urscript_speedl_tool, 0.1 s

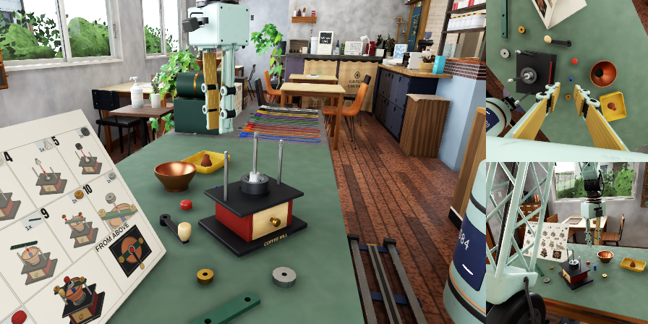R -50 169 755, 2 100 -2, -61 2 79, 39. Camera 380, 1 34 94, 100 -2 0

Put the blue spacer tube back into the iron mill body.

speedl(in_tool([0.002, 0.029, 0.216, 0.00, 0.00, 0.00]), a=5)
rq_move(198)
